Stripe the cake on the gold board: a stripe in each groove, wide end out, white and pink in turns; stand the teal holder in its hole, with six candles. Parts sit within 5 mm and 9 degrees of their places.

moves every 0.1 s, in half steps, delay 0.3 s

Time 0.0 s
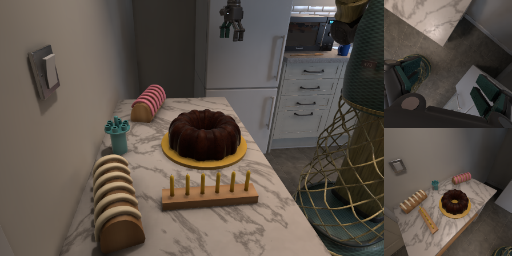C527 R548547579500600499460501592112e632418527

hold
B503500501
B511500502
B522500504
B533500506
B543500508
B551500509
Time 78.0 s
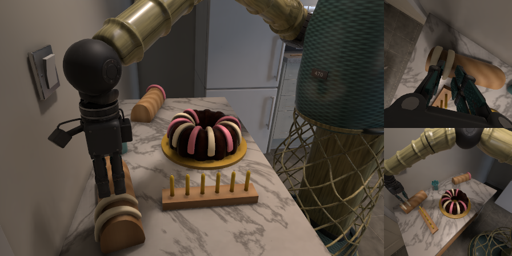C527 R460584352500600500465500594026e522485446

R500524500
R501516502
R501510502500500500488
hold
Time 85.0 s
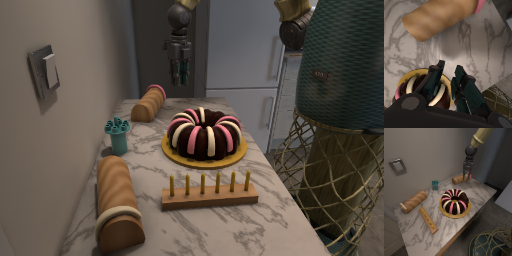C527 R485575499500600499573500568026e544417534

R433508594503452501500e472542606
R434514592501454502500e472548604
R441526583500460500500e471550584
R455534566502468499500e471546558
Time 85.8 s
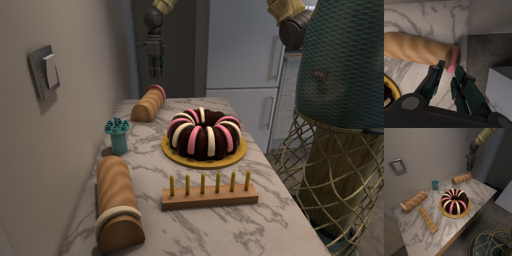C527 R459582538501600499517501599026e532435574

hold
hold
hold
R501500497
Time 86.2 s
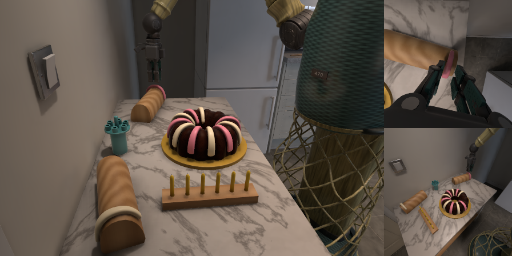C527 R458585538500600499515500599026e531436573

R501498496
hold
hold
hold
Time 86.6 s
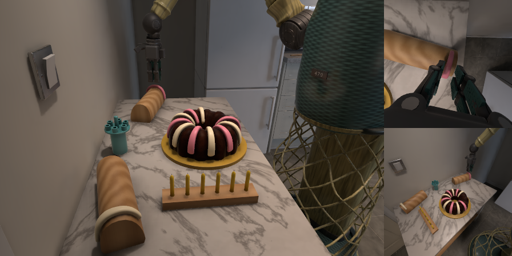C527 R458585538500600500515500599026e531436573

R502512499
R502526499
R502530499
R500524500
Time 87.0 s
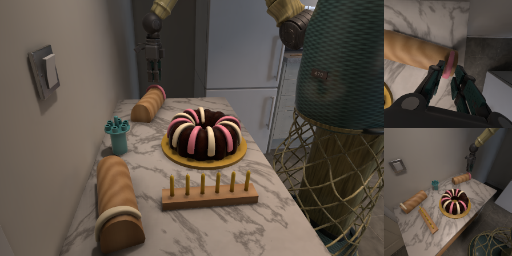C527 R458586538500600500515500599026e530436573

R502516499
R502508499500500500488
hold
hold
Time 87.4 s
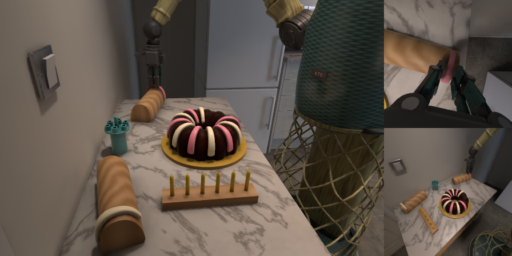C527 R458591538500600500515500599026e527439571

hold
R500498500
R500486500
R502468499
R502440499e536474513
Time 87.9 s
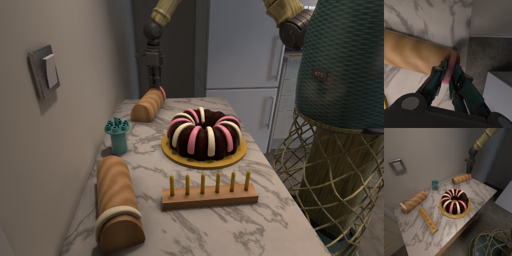C527 R458592538500600500515500599017e526439571

R506420494501498502500e548468518
R525422473502486499500e550464511
R547438446502474499500e544466498
R562464422502462499500e532470487
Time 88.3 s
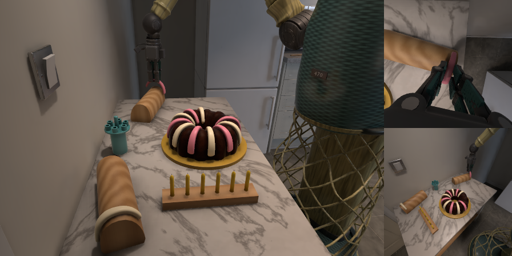C527 R459580538499600499515501599017e534434574

R573484408499456498500e517480482
R578498406499454498500e508486478
R578502406499452498500e502488476
R580502406499452498500e499490473
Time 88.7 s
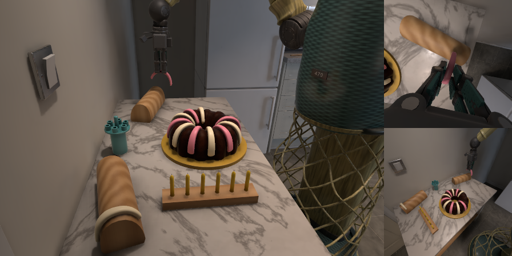C527 R471571522500600500488500599017e541427571

R580502406499452498500e496492470
R580502404499454498500e493494466
R578502404499454498500e491496461
R578502404497452499500e488496458
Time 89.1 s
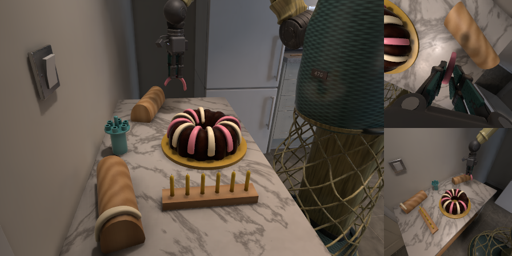C527 R489571502500600501454499589017e542424563

R580502404497452499500e487498454
R580504404499452498500e484500446
R577510409499454498500e480504439
R566522419497460499500e476508434
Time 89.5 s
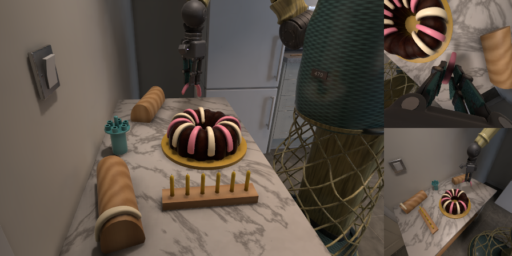C527 R506571481499600501425499567017e540422552

R552534436497468499500e475512432
R530536463499482498500
R508530487
R500518500497500499500
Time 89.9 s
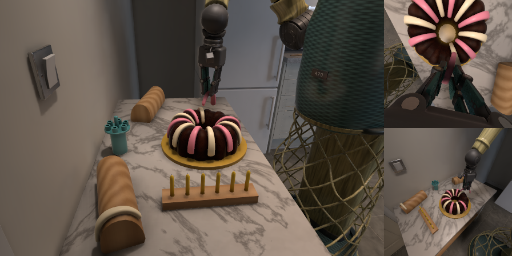C527 R520575464499600501409499541017e536422536

hold
hold
hold
R501512497
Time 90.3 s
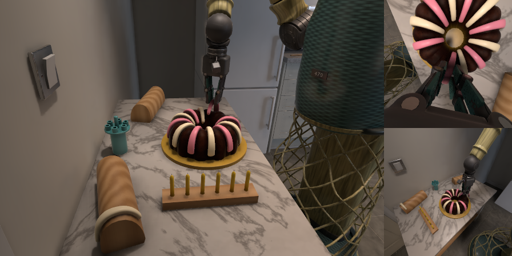C527 R521580463500600500408500539017e534424532

R501526496500498500500
R498530494
R498526494
R501518496
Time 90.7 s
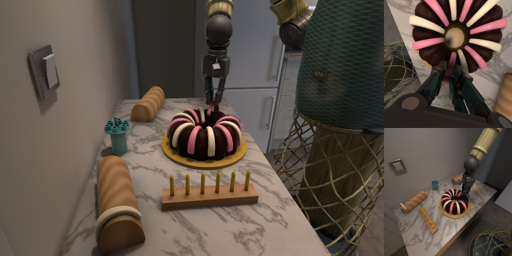C527 R521582462500600500408500539017e533425529

R501510497
R499506498
R499504498500500500510
R500502500500500500505
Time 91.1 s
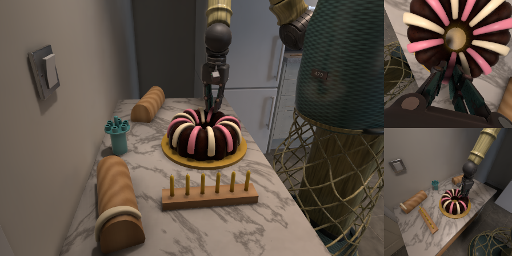C527 R521587461500600500408500538017e531426524

hold
hold
R502498499
R501486497
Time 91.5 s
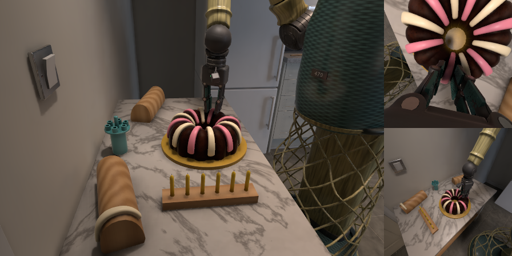C527 R521587461500600500408500538023e531427523

R499470498500500500503e505494534
R498444494500496500500e511490558
R492426482500488500500e511492564
R475438445500470500500e484514535
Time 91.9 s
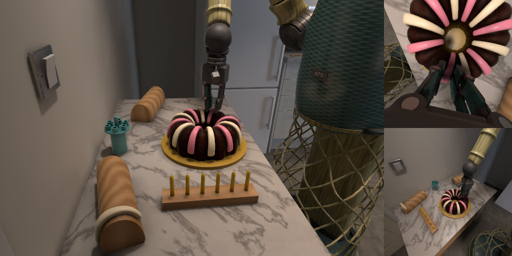C527 R521584461500600500408500538025e532426526

R459462408502450499500e451538493
R448482389502440499500e435554465
R445492386502438499500e434560453
R450496388500438500500e439562444
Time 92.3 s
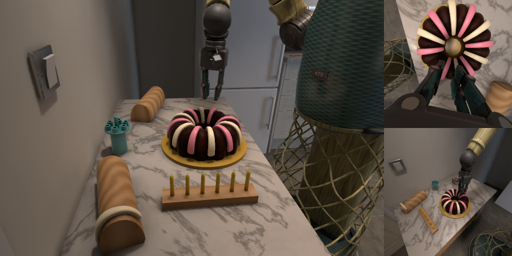C527 R516571450500600500401500517026e529428534

R450500388498438501500e444564439
R449502384498438501500e449566435
R447502385500438500500e454568431
R447502387500438500500e459568427
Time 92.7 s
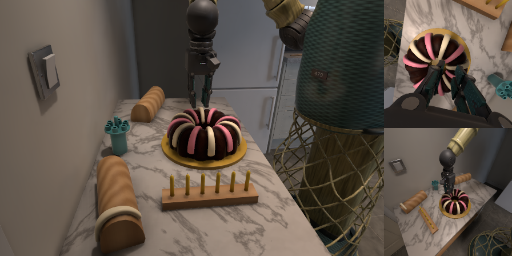C527 R505570429500600501403500476026e518438525

R449502386498438501500e464568425
R449502386498436501500e472570423
R449504386498436501500e479570418
R449506386499438503500e483574413
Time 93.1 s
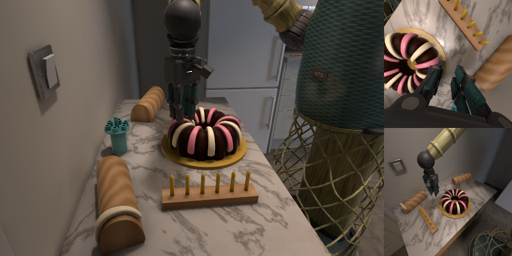C527 R492570401501600501428501430026e506456506

R449508386499438503500
R449512386498438501500
R449514386498438501500
R450520388499438503500
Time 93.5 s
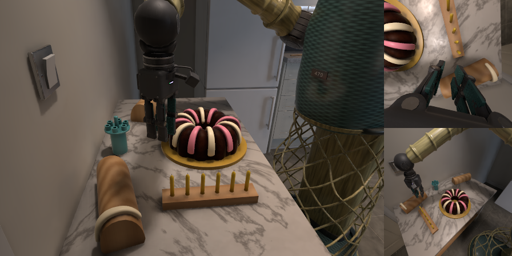C527 R480571377501600501468501405026e502473487

R453530391499440503500e526596390
R459540404499448503500e531600399
R466550425499460503500
R481544456499476503500
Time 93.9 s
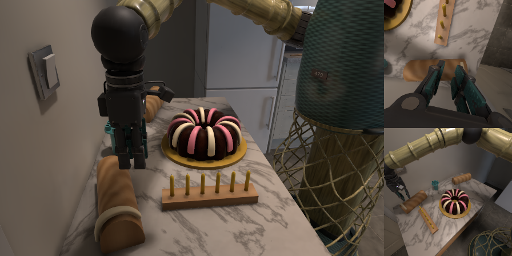C527 R469574353501600501514500401026e506492464

R494534481499490503500
R499518496
hold
hold
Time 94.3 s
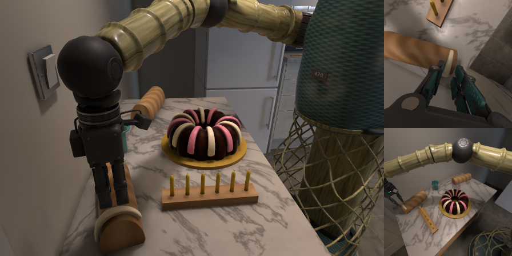C527 R463584342501600501533500406026e512507450

hold
hold
hold
R501500502
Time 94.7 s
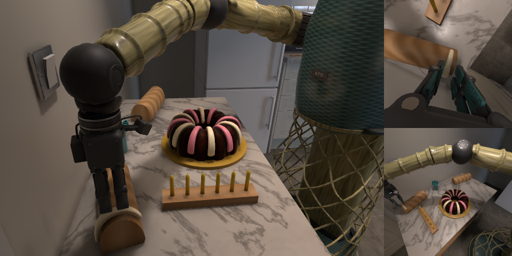C527 R464584342500600500534500406026e512507450

R501500502
hold
hold
R501512502500498500500
R501524504
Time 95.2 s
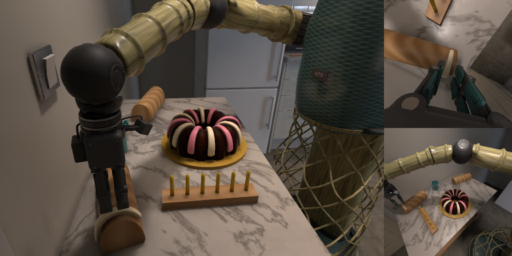C527 R464584342500600500534500406026e511507451

R501528504
R501524502
R502518499
R502510499500500500488
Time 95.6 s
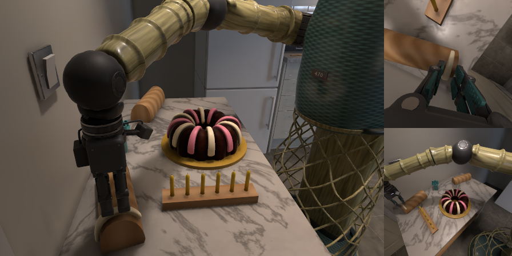C527 R464589343500600500534500406026e511508451

R500504500
hold
hold
R500498500
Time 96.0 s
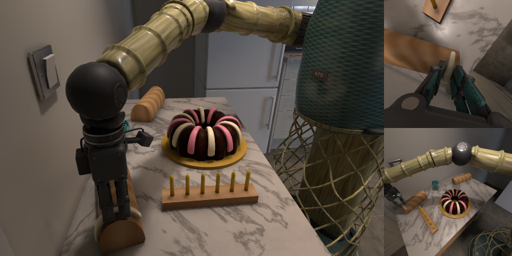C527 R464591343500600500534500406017e511509451

R500486500
R503468501
R503436501
R503410501e503460508
R501388504500502500500
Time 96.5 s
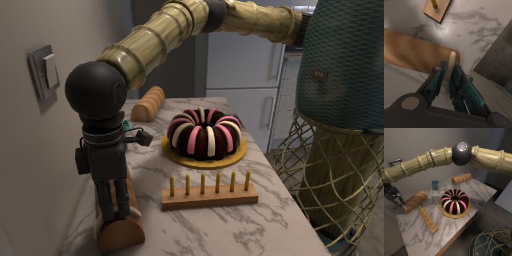C527 R464589343500600500534500406017e511507451

R506388513500508500500
R524416540500528500500
R543452570500550500500
R550472591499564498500e470414605
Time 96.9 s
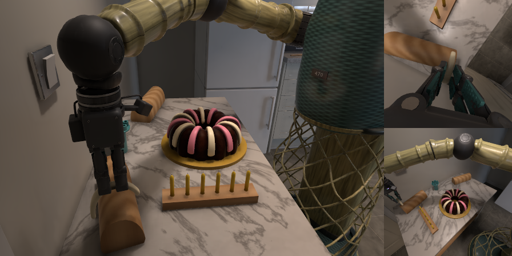C527 R464569344500600500533500406017e512495454

R555482600499572498500e476420609
R560490602499576498500
R562494604499576498500
R563496605501576497500
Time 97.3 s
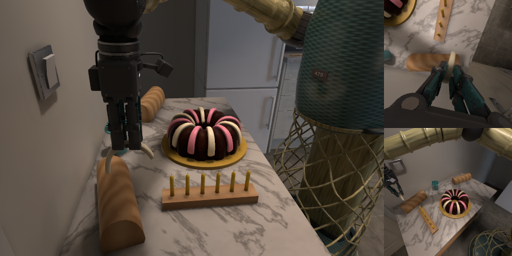C527 R473558359499600499494499400017e506476476

R561496606501576497500e518424585
R559498607501576497500e524428583
R559500607499576498500e532426576
R561502606499576498500e541426571
